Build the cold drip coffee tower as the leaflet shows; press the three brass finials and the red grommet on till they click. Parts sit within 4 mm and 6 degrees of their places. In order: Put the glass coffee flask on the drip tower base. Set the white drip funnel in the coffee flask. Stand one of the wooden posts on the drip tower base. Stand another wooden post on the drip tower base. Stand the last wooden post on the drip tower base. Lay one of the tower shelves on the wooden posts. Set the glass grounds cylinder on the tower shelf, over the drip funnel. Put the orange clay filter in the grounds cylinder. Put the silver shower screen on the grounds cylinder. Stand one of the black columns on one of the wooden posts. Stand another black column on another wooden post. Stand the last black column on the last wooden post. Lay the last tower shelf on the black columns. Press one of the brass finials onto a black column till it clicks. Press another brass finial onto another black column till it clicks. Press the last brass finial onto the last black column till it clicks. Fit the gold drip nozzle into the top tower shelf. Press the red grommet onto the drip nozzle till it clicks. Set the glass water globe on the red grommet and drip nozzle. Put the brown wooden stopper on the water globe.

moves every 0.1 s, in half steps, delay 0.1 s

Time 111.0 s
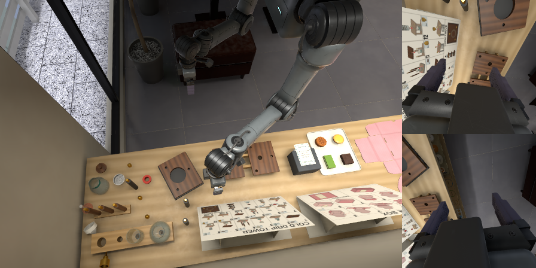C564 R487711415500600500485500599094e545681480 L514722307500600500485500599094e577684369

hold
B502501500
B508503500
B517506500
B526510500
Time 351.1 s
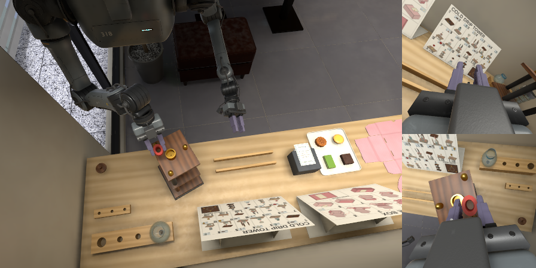C564 R465692326521587455409500458033e386694385 L543728362517513402413455479026e511677492

R522538503
R504530501
R499510502
hold
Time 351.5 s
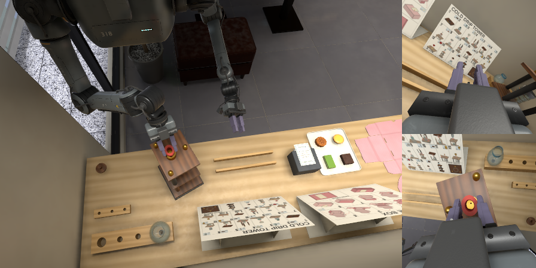C564 R472697327520587454408500460034e386692381 L543728362517513402413455479026e511677492

hold
R498510499500500500490
R499520497500500500490
R501526498500500500490
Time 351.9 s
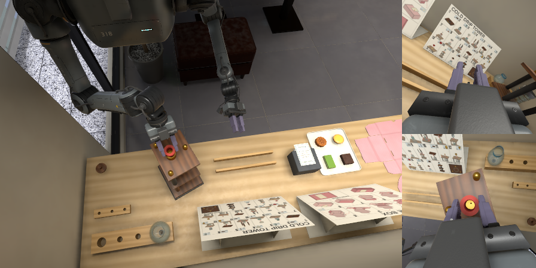C564 R472698327520587454409500460040e386693381 L543728362517513402413455479026e511677492

R500526500
R500516500
hold
hold
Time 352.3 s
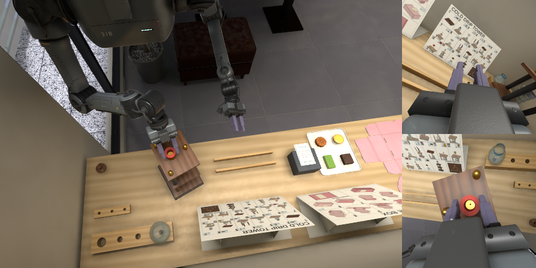C564 R472702327521586454409500460042e384693382 L543728362517513402413455479026e511677492

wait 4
R500508500
R500512500
R500516500
R497520501
R497522501
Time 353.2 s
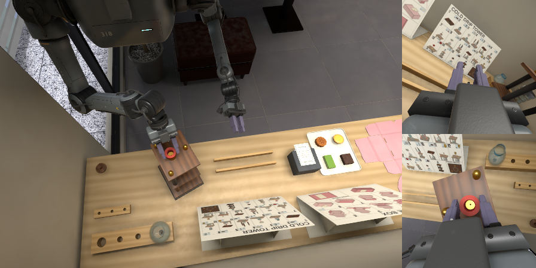C564 R472702327521586454409500460043e384693381 L543728362517513402413455479026e511677492

hold
R497516501
R497508501
R498504499
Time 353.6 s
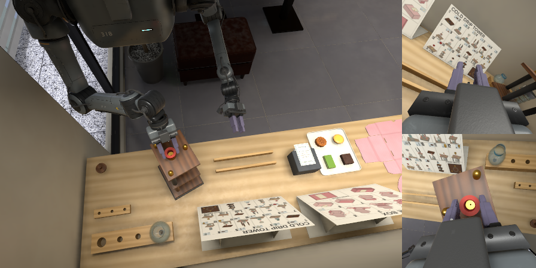C564 R472702327521586453409500460043e383693381 L543728362517513402413455479026e511677492

hold
hold
R499504502500500500515
hold
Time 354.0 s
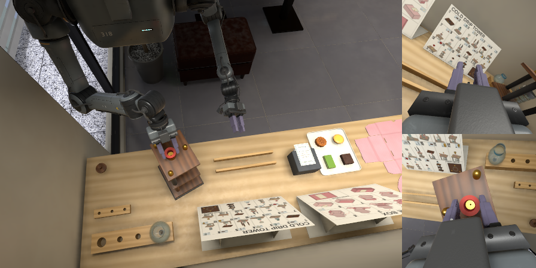C564 R472702327521586454409500460043e384693382 L543728362517513402413455479026e511677492

R498504499
R500502500502500501500
hold
hold
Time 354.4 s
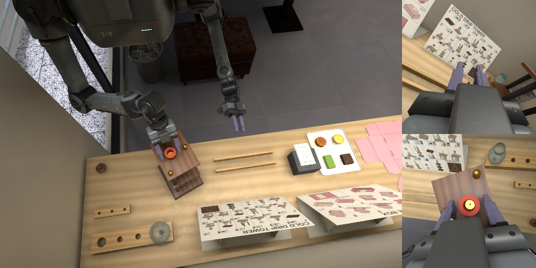C564 R472703327520587454409500460058e383693382 L543728362517513402413455479026e511677492

hold
hold
R500500500
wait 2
R502500501
hold
R500500500
hold
